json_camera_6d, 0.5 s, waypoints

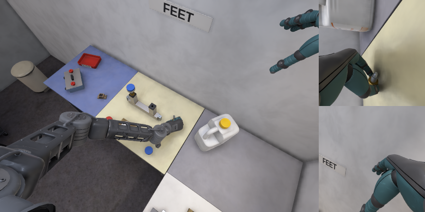R 287 -142 367, -29 0 96, 31 -95 9, 96, tips 15 -12 123, 21 106 124, 4 106 125, -13 107 122. L 90 90 933, -2 -29 96, -100 3 -2, 8, tips 15 -30 124, 16 -63 125, 7 -43 72, -10 -40 64. Camera 1674, 0 -46 -89
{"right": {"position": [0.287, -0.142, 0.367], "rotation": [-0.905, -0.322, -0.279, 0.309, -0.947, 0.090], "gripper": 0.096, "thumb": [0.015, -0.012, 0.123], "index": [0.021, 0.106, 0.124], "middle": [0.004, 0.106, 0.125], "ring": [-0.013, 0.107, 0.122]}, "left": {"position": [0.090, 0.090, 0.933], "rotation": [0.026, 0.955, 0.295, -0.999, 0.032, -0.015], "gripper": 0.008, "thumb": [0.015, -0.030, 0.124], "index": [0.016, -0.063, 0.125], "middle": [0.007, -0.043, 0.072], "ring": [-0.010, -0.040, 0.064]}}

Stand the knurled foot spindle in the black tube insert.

{"right": {"position": [0.287, -0.142, 0.367], "rotation": [-0.905, -0.322, -0.279, 0.309, -0.947, 0.090], "gripper": 0.096, "thumb": [0.015, -0.012, 0.123], "index": [0.021, 0.106, 0.124], "middle": [0.004, 0.106, 0.125], "ring": [-0.013, 0.107, 0.122]}, "left": {"position": [0.087, 0.070, 0.898], "rotation": [0.145, 0.962, 0.232, -0.989, 0.146, 0.013], "gripper": 0.000, "thumb": [0.017, -0.048, 0.119], "index": [0.018, -0.046, 0.120], "middle": [0.007, -0.043, 0.067], "ring": [-0.010, -0.040, 0.059]}}
